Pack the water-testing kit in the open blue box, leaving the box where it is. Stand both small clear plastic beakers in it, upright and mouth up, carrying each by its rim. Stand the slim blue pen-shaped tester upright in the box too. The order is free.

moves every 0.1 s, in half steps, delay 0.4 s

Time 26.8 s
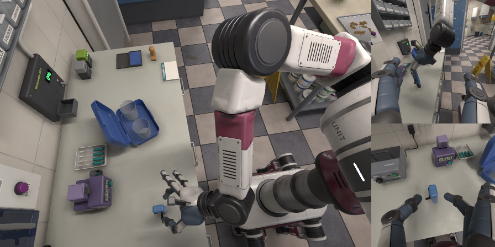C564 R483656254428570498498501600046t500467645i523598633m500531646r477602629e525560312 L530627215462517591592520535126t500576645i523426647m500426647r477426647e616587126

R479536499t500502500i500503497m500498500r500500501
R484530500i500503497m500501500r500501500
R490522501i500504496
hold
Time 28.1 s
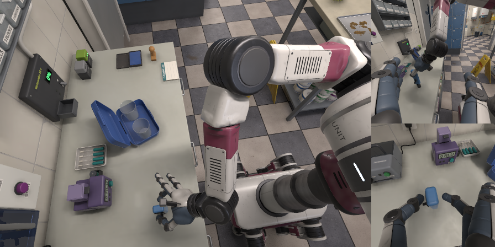C564 R476668254428570498498501600035t500473645i523598633m500526646r477603629e522570310 L530627215462517591592520535126t500576645i523426647m500426647r477426647e616587126

Rt500505500m500496500
Rt500505500m500496500
Rt500501500m500499500
Rt500503499i500504497m500496499r500499501
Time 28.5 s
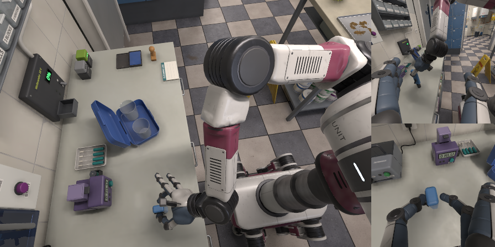C564 R476668254428570498498501600026t500478645i523598633m500521646r477603629e522570310 L530627215462517591592520535126t500576645i523426647m500426647r477426647e616587126

Rt500506498i500501499m500490497r500495504
Rt500508497i500497502m500487495r500494505
Ri500494505r500494505
Rt500509497i500494505m500487496r500494505
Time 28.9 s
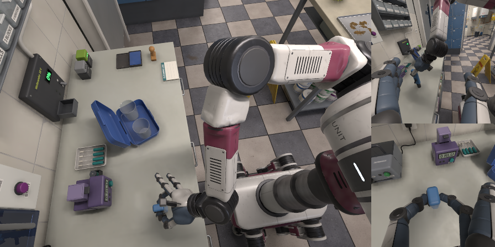C564 R476668254428569498498501600020t500481645i523598633m500519647r477603629e522570310 L530627215462517591592520535126t500576645i523426647m500426647r477426647e616587126

Ri500493505r500494505
Rr500493505
Ri500496503r500493504
Ri500495503r500495503
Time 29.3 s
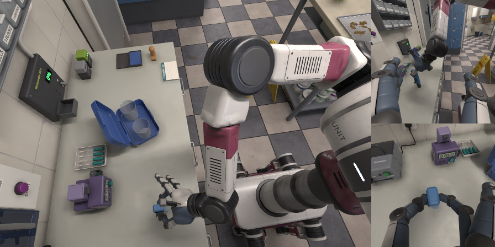C564 R476668254428570498498501600018t500482645i523596635m500517646r477596634e522570310 L530627215462517591592520535126t500576645i523426647m500426647r477426647e616587126

R498492501r500494503
R498476501i500498501r500493504
R500458500i500498501
R501444498i500497501m500487495r500495502
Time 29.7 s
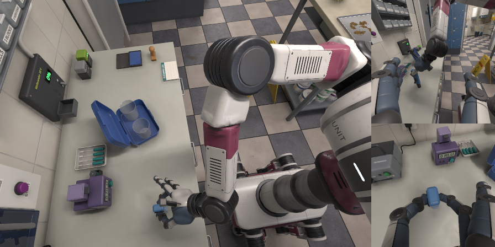C564 R476668254428570498498501600017t500482645i523590639m500517646r477588640e522570310 L530627215462517591592520535126t500576645i523426647m500426647r477426647e616587126

R501444498
R500456500502500499500i500497501r500498501
R498472501i500496502r500498501
Ri500495502
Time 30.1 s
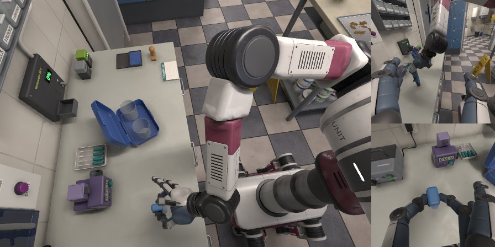C564 R476661254428570498498501600017t500482645i523585642m500517647r477581644e523566311 L530627215462517591592520535126t500576645i523426647m500426647r477426647e616587126

hold
hold
R520500507500496500500
R542500518500492500500
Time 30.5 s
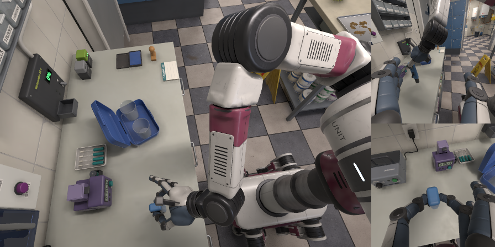C564 R476653254428570498497500600017t500482645i523581644m500517646r477578645e525559313 L530627215462517591592520535126t500576645i523426647m500426647r477426647e616587126

R558498539500486500500
R561498560500480500500e501478568
R539500585500478500500e500482595
R508498599500480500500
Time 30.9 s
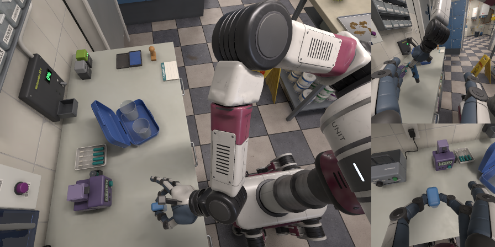C564 R478653254428570498496500600017t500482645i523577645m500517646r477578645e526559314 L530627215462517591592520535126t500576645i523426647m500426647r477426647e616587126

R484498605500482500500
R474498604500482500500
R472498605499482498500
R472498605501482498500
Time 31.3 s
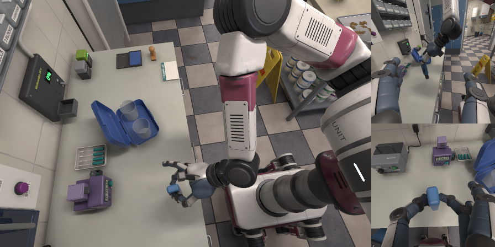C564 R489653269429569487481500598017t500482645i523577645m500517646r477578645e526554327 L530627215462516591592520535126t500576645i523426647m500426647r477426647e616587126

R471498603502484499500
R471498603500484500500
R469498603500482500500
R470498605500482500500
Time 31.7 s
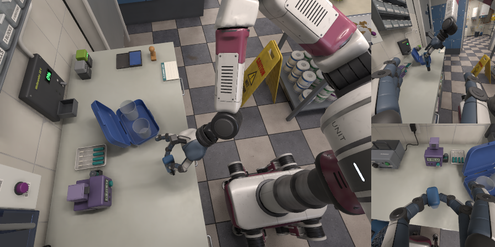C564 R483652292432570477468500595017t500482645i523577645m500517646r477577645e530553355 L530627215462516591592520535126t500576645i523426647m500426647r477426647e616587126

R470498605500484500500
R469496603500484500500
R469496601502484499500
R469498601502484499500
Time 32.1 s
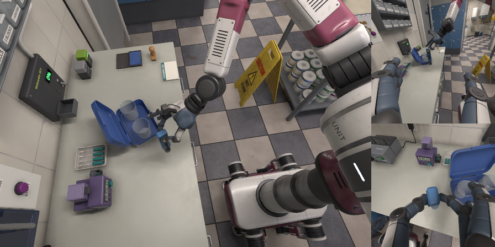C564 R477652314436570468455500589017t500482645i523577645m500517646r477577645e542554378 L530627215462516591592520535126t500576645i523426647m500426647r477426647e616587126

R466498600500482500500
R459498596500482500500
R436498571500480500500
R417502538500478500500
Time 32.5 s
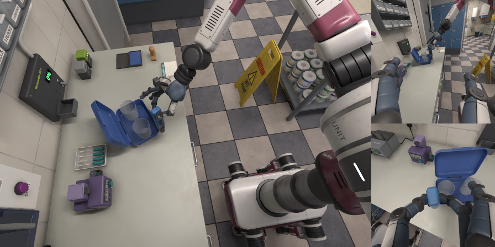C564 R470652336441570460444500583017t500482645i523577645m500517646r477577645e553557390 L530627215462516591592520535126t500576645i523426647m500426647r477426647e616587126

R420514509502482501500
R434528493501488502500 L499500498
R462544489
R486554493
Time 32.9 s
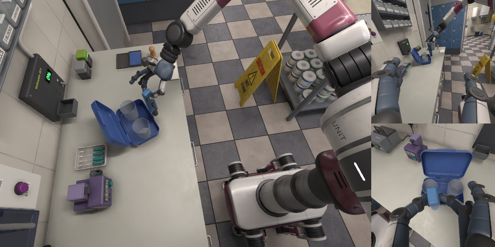C564 R459651354447570451432500573017t500482645i523577645m500517646r477577645e554562395 L530627215462517591592520535126t500576645i523426647m500426647r477426647e616587126

R497546497
R500534500 L500500500
R502524499
R502518499
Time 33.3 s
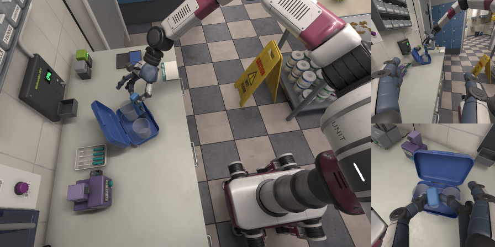C564 R448659353452570447426500567017t500482645i523577645m500517646r477577645e542573389 L530627215462517591592520535126t500576645i523426647m500426647r477426647e616587126

R500510500
hold
hold
Rt500507498m500490497
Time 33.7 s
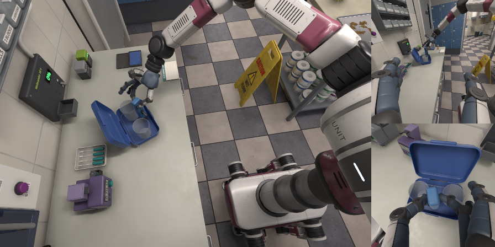C564 R447666353451569447427500568017t500482645i523577645m500517646r477577645e540579389 L530627215462517591592520535126t500576645i523426647m500426647r477426647e616587126

Rt500502499m500497499
Rt500499500m500501500
Rt500498500m500502500
Rt500497500m500503500
Rt500496500m500504500
Rt500490500i500512494m500509500r500512494
Ri500514493r500516491
Ri500517490m500505500r500519488
Ri500513491
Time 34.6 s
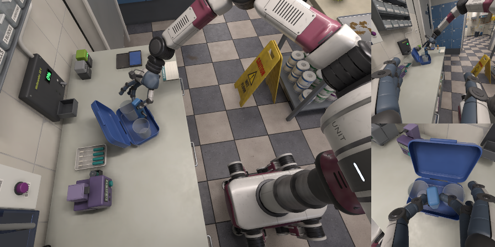C564 R447667353451569447427500568023t500480645i523577645m500520647r477577645e540579389 L530627215462517591592520535126t500576645i523426647m500426647r477426647e616587126

Ri500511492r500509493
Ri500507494r500506495
R501498502
R506484507i500502498
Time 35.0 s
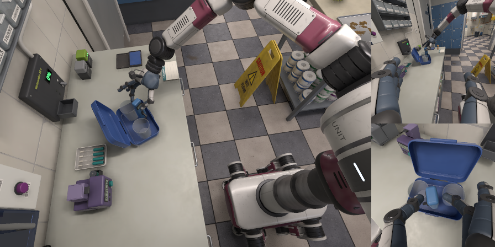C564 R447667353451569447427500568039t500471645i523593637m500528647r477595636e540579389 L530627215462517591592520535126t500576645i523426647m500426647r477426647e616587126

R514468513
R519454518
R526448520t500496500m500504500
R540450518t500494500m500506500
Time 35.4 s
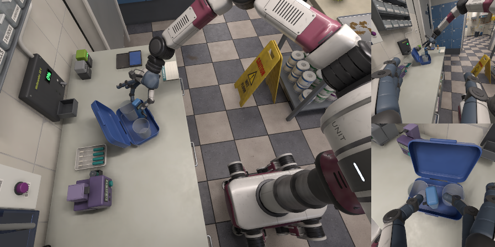C564 R448666353451569447427500568040t500470645i523601630m500528647r477602630e540579389 L530627215462517591592520535126t500576645i523426647m500426647r477426647e616587126

R556458516499498498500t500497500m500503500
R573464512t500490500m500509500
R581472508t500496500m500503500
R567480503t500489500m500510500
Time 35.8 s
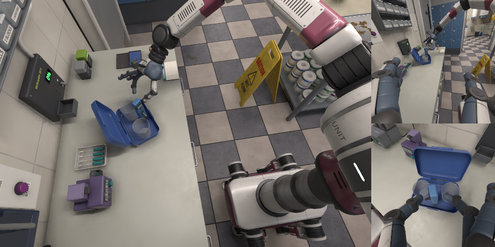C564 R452656357450569448427499568044t500469645i523602629m500530647r477602630e546573392 L530627215462516591592520535126t500576645i523426647m500426647r477426647e616587126

R546488502t500488500m500512500
R521494501
R506498500
hold
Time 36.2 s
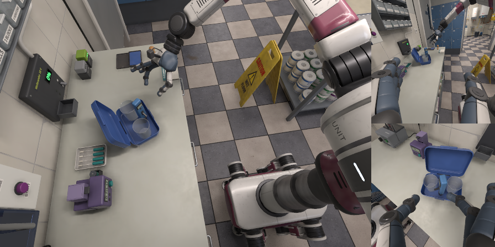C564 R468649359451569447427500568057t500462645i523602629m500536647r477602630e559564399 L530627215462516591592520535126t500576645i523426647m500426647r477426647e616587126

hold
hold
hold
hold
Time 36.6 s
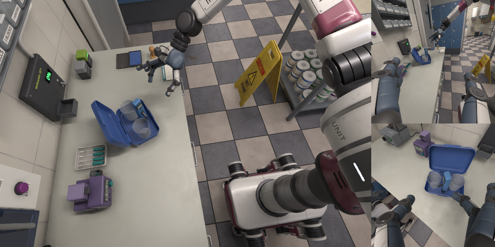C564 R472648360451569447426500568078t500452645i523602629m500547647r477602630e565561401 L530627215462517591592520535126t500576645i523426647m500426647r477426647e616587126

hold
hold
hold
hold
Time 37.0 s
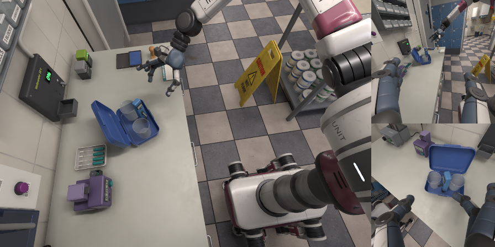C564 R472648360452570447426500568079t500451645i523602629m500548647r477602630e565561401 L530627215462517591592520535126t500576645i523426647m500426647r477426647e616587126

hold
hold
hold
hold
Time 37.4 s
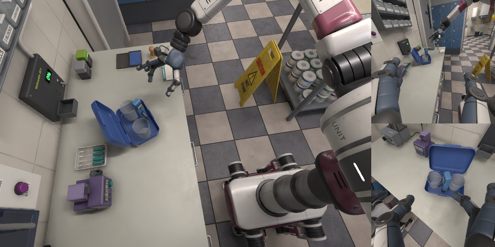C564 R472648360452570447426500568079t500451645i523602629m500548647r477602630e565561401 L530627215462517591592520535126t500576645i523426647m500426647r477426647e616587126

done
